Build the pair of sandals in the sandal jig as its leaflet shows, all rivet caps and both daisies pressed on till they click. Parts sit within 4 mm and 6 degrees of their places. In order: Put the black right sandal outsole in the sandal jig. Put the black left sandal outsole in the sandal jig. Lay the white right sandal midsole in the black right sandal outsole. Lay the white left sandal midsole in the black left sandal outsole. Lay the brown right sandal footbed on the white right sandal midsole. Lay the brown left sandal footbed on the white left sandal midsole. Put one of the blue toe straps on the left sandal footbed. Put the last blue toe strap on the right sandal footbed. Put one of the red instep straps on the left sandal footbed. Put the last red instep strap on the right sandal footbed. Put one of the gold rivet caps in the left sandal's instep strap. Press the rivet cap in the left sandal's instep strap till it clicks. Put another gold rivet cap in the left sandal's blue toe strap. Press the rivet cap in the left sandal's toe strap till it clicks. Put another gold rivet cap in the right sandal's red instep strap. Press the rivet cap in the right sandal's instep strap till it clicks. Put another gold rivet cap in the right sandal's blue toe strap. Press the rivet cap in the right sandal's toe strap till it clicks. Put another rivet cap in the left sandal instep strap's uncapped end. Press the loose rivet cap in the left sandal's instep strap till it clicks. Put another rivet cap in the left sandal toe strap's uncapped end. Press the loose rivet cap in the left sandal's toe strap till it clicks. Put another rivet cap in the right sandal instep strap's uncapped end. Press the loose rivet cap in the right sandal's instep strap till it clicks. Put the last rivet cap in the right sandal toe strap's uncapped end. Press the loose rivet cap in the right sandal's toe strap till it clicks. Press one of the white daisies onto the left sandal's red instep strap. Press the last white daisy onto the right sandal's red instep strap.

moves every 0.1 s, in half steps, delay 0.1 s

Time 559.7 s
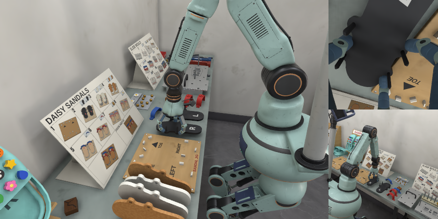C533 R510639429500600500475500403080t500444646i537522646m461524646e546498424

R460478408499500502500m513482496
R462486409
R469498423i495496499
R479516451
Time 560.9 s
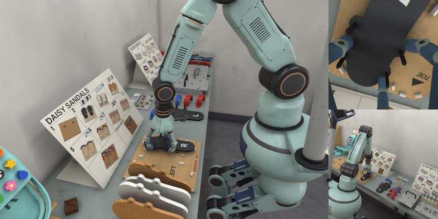C533 R499641405498600499474498403079t500445647i537522646m460522646e541501411

R500512500
hold
Rt499514499m514483496
hold
Rt500492499i508505500m494503500
Rt500496501m492505501
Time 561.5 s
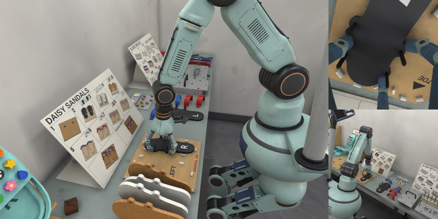C533 R499643405498600499474498404079t500445647i537522646m460522646e540503411

Rt500496500m492505500
Rt500499501i508505500m492505500
Rt500498501i509505500m491505499
Rt500500502i509505500
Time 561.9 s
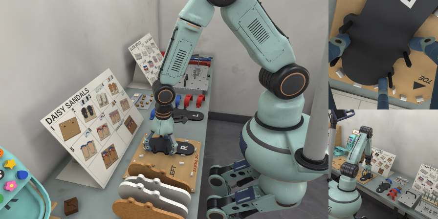C533 R499643405498600499474498403094t500440647i543526646m452527647e540503411

Rt500499501i509505499
Rt500498501i507504499m498501500
Rt500495500i504502500m498501501
Rt500493499i501501501
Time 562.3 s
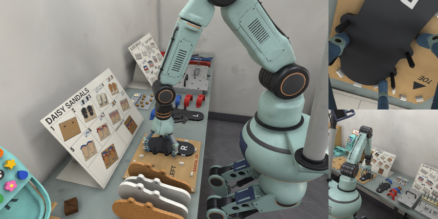C533 R499643405498600499474499403107t500438648i553531645m447530646e540503411

Rt500491499m497500501
Rt500491498i499499501m497499500
Rt500493498m497498499
R500500500500500500500t500490498i498499500
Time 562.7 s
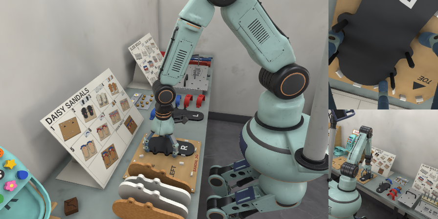C533 R499643404498600499474499403116t500428647i555532646m446531647e540503411

R500498500t500494500i498498500m498497498
R499494502i498498500m499496498
Rt500496499i500499500
Rt500494499i501501500m500499500
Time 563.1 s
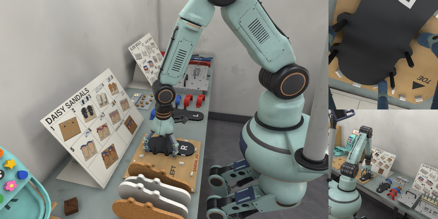C533 R499642404498600499474499403120t500420646i553531646m445529646e540503411

Rt500494498m501502501
Rt500495498m502504502
Rt500496499m502505503
R502494501t500510502i510505500m491507500
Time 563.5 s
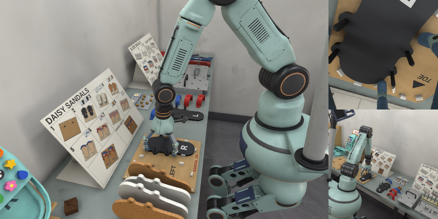C533 R499642405498600499474499403125t500414644i554531646m445530646e540502411

R503474505t500514503m489506499
R506460521t500513502i508504500m491504499
R517464557
R528474587m499500500
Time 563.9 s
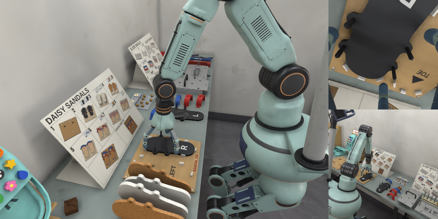C533 R499637407498600499474499403131t500425647i563536646m437537647e544499412

R535482601501500498500
R535488604
R535492604
R533494605503500497500
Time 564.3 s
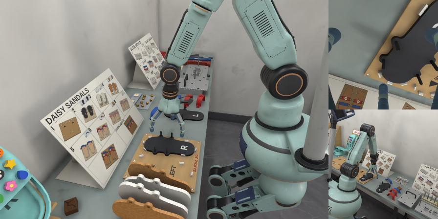C533 R507633427498600499474498403131t500426646i564536646m436537647e551495421

R533492605
R535494604
R535498604
R531506595503498497500
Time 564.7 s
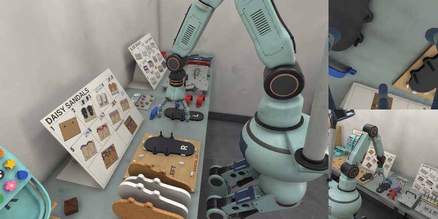C533 R514631450499600499474499403131t500426646i564536646m436537647e555494430

R522518569
R513524540
R506518518
hold
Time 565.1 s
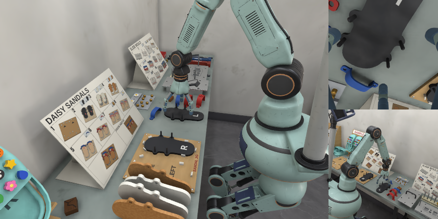C533 R520634465500600499475499403131t500426646i564536646m436537647e554496438

hold
R498520499
R497540497502500501500
R496544499
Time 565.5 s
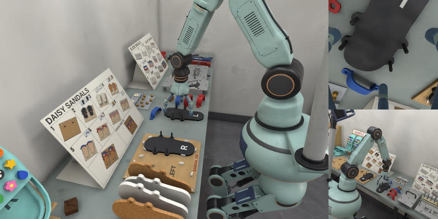C533 R520637466500600500475500403131t500426646i564536646m436537647e553498439

R498538499
R500528500
R500520500
hold
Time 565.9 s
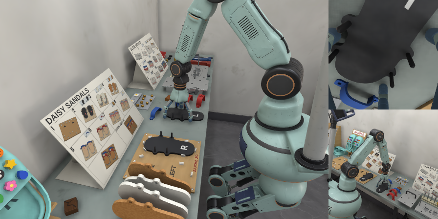C533 R520645466499600500475500403131t500426646i564536646m436537647e547503442

hold
hold
Ri499500501
Rm501500500
R501502498
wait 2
Rt500505500i495498500m504497500
hold
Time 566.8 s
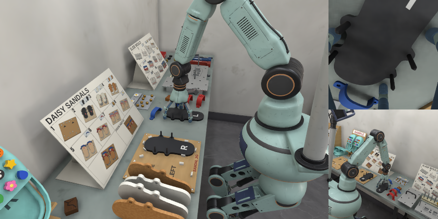C533 R519645466500600500475500403131t500426646i564536646m437537647e547504442

Rm504497500
Rt500503500i494497501m505497500
Rt500503500i493496501m505497500
Rt500498500m505497500
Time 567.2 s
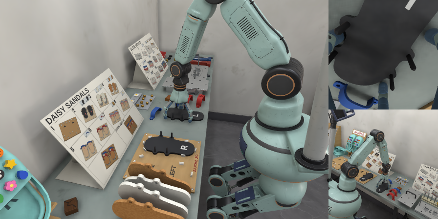C533 R520646466500600500475500403124t500431646i563536646m440534646e547503442

Rm505497500
Ri493496501m506497500
hold
Ri493496501m506497501
Ri493496501m506497501
hold
Ri493496501m505497500
R502504501i498499501
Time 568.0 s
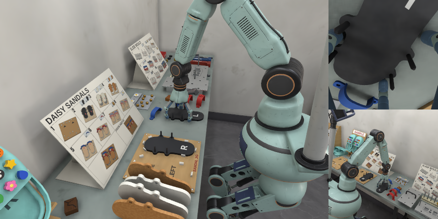C533 R519645465499600500475500403115t500429646i558533646m448530646e547503442

Ri498499501m505497500
Rt500505500i496498501m502499500
Rt500510501i489493502m508495501
Rt500515501i482489501m515491499
Rt500515501i477487501m519489499
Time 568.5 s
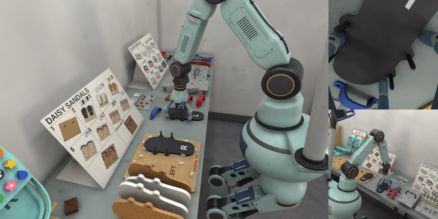C533 R520645466500600500475500403108t500435647i557533646m452528646e547503442

Rm517489498
Rt500517499i482490499m516486497
Rt500518499i485491499m515484497
Rt500518499i485490499m514484497
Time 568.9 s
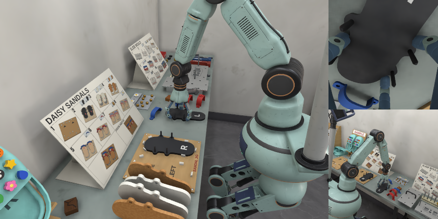C533 R520645465500600499475499403091t500440647i546527646m461527646e547503442

Ri486491499m513484497
hold
R499498502t500513499i485491498
R499484502
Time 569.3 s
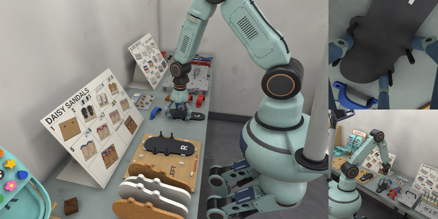C533 R520645466500600500475500403082t500445647i542525646m463521646e547503442

R497464492i490493499m511489497
R493442478
R487438454i493493499
R479452426
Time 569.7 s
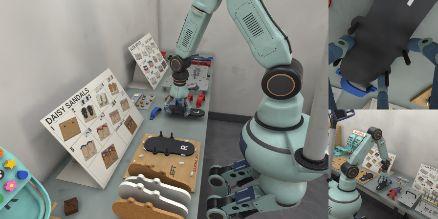C533 R518636462499600501475500403080t500445647i540524646m462520646e551498438

R470472409
R468486402
R470494400t500512499m511489497
R470498397
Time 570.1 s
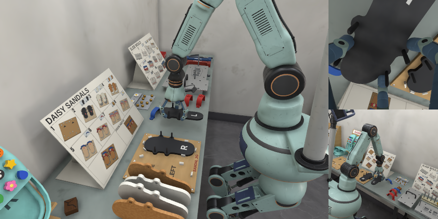C533 R512631442499600501475501403080t500445647i540523646m463520646e555493427

R468498399499502502500
R468500399
R467500398i494493499m510488497
R470498400
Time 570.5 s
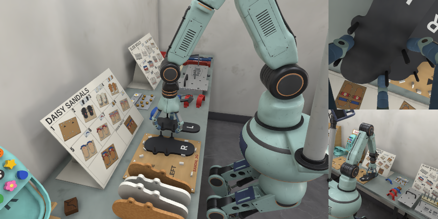C533 R505630420499600502474501403080t500445646i540523646m463520646e552494418

R470498400
R468500399
R468500399498502499500t499513499i495494499
R470500400
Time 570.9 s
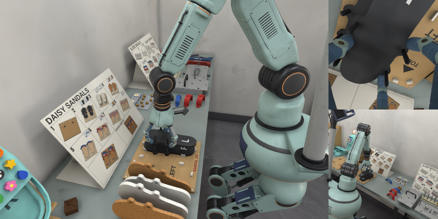C533 R497630398499600502474502403080t500445646i540522646m463519646e548496410

R470508406
R470520409
R478532431
R489540464
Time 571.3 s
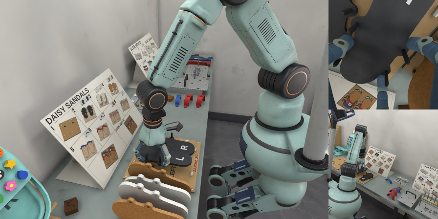C533 R491633378500600502473502404079t500445646i541522646m463519646e542502400

R496534486t499513499i496495499m510488497
R498518496499500502500
hold
hold
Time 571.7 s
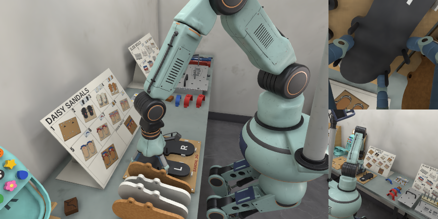C533 R490639375499600502473501404079t500445646i541522646m463519646e538507396

R501508498497496500500
R503520497496494499500t499514499
R501522498
R500520500
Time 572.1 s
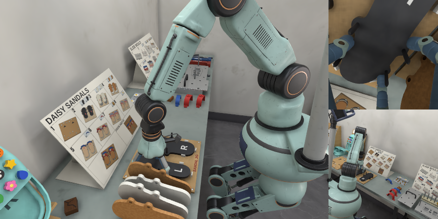C533 R490642374500600500476500403079t500446646i541522646m463519646e537508396

R500510500
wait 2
Rt500496501i508505500m492505501
Rt500495500
Rt500494500i508505500m492505500
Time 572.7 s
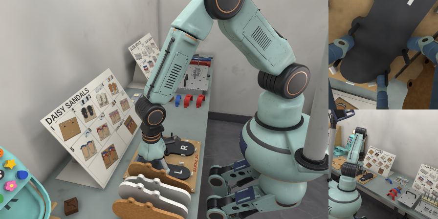C533 R490643374500600499476499403080t500445646i542522646m462519646e535509396

Rt500493500i509505500m491504500
R500502500t500496501i507504500m491504500
Ri508504500m491505500
Rt500498501i509505499m492505500
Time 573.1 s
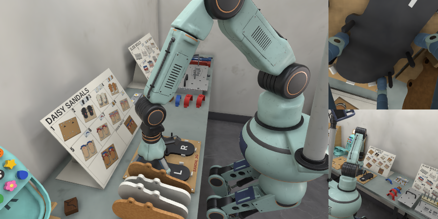C533 R490643374500600499476499403101t500437647i552529646m452525647e535509395

Rt500497501i506503499m492505499
Rt500496500i501500500m495503499
Rt500495499i497498500m498501499
Rt500493499m501500500
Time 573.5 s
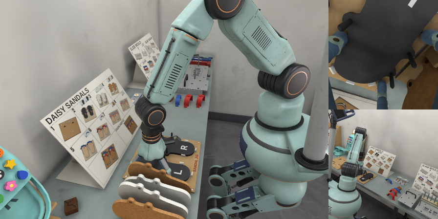C533 R490643374500600500476500403115t500435648i559532645m443530646e535509395

hold
Rt500492499
R500496500t500494500
R500494500
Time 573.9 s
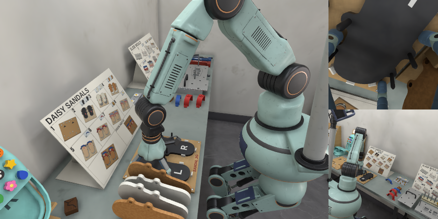C533 R490643374500600500476500403117t500428647i556531645m444530646e535509395

R500496500t500496500i499500501
Rt500494499i499501501m501501500
Rt500493499
Rt500493498
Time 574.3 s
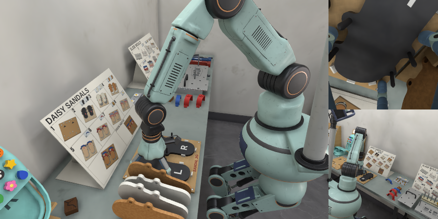C533 R490643374500600500476499403121t500421647i556531646m444530646e536509396

Rt500493498m501501501
Rt500495498
hold
hold
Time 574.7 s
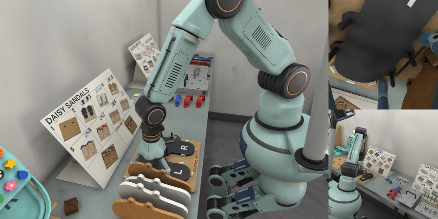C533 R490643374500600500476499403127t500412644i555531646m445532647e536509396

R500480500t500501500
R500456500
R500432500
R500416500
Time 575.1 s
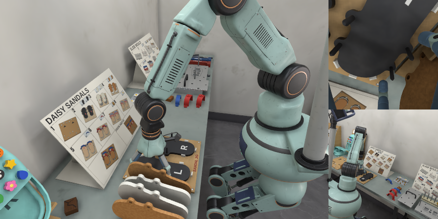C533 R490638374499600499476499403127t500412644i555531646m445532647e538506397

R500406500
R501404498
R502404494499498502500
R503406484499498504500
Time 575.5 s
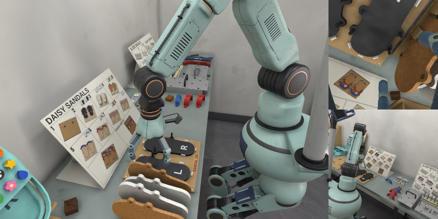C533 R490618374499600499476499403127t500413644i555531646m445532647e549496400

R508422460497500513500
R514446435495498522500
R516478417492498528500
R517508409490498531500
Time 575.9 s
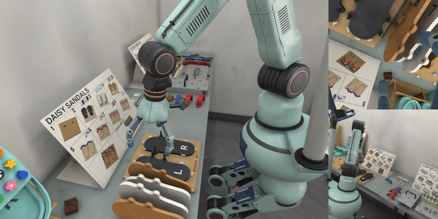C533 R491601366489599497478495403127t500413644i555531646m445532647e561489402

R517526412490498531500
R518534418491498529500
R514538441493498520500
R507538467495498509500
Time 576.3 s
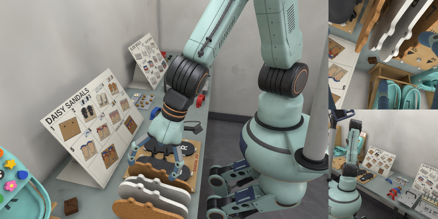C533 R494605346466594491481484403127t500413644i555531646m445532647e563489396

R502524486497498503500
hold
R502502501499500502500
hold
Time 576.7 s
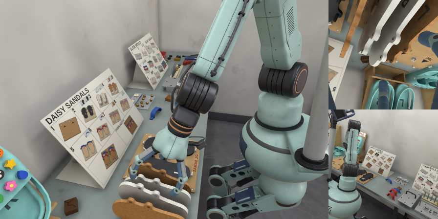C533 R495610342463592489483482403127t500413644i555531646m445532647e561490393

R500500500
R497502500
R493516502501500498500
R489530504504502498500
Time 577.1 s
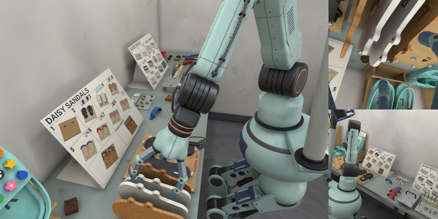C533 R495610342462592489483481403127t500413644i555531646m445532647e561490393

R488534505504502498500
R489532504
R490522502
R494516500
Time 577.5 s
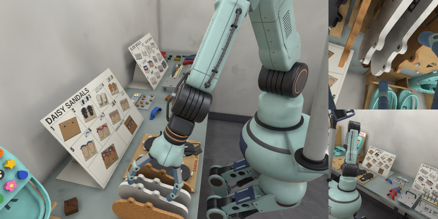C533 R492617343463593491482484403127t500413644i555531646m445532647e556494390

R497508500
hold
hold
Ri493496500m507496500
Ri491495501m509495501
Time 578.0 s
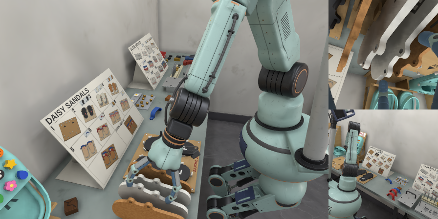C533 R491619343463593491482483403127t500413644i555531646m445532647e555495389

Ri491495501m509495501
Ri491495500m509495500
Ri491495500m509495500
Ri491495499m509495499
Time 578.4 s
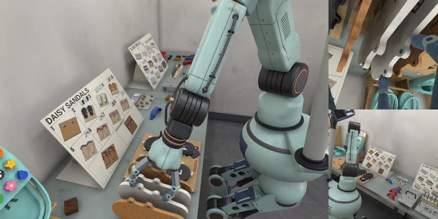C533 R491619343463593491482484403112t500413644i546526647m455526648e555495389

Ri492496499m508495499
Ri494497500m508495499
Ri493497500m509496499
Ri492498500m509497499
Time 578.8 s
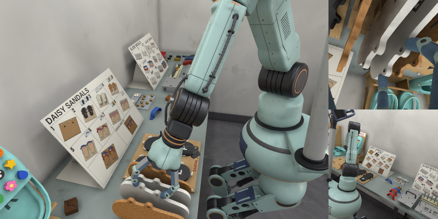C533 R491619343463593491482484403101t500413644i539521646m461521647e555495389

Ri491499499m510498498
Ri489499499m511499499
R500498500i489500498m511501498
R500478500i488501498m512501498
R500456500
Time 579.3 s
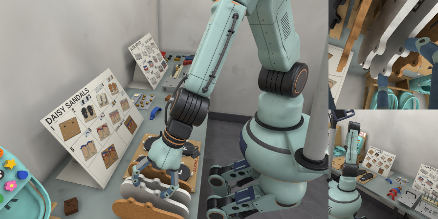C533 R491619343463593491482484403100t500412644i538521647m462521647e555495389

R500444500
R500436500
R500418500
R502404504
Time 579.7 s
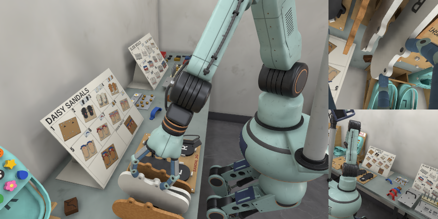C533 R491607343463592491482483403101t500412644i538523647m463522647e560490393

R504402520501500498500
R504410538504500495500
R511438567507502492500
R515474592506502490500
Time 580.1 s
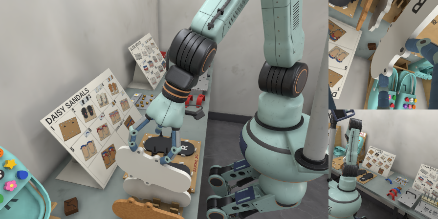C533 R492586347464593492482485403101t500412644i538523647m463522647e571484402

R516504604508500488500
R515524602509500489500
R516534604509500489500
R518534602508500488500
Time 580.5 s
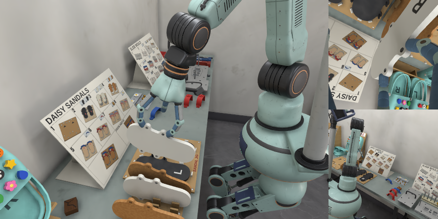C533 R496586368472596496481491402101t500412644i538523647m463522647e578482410

R518532602508502488500
R518532605509502489500
R516532604510500488500
R516530601510500488500
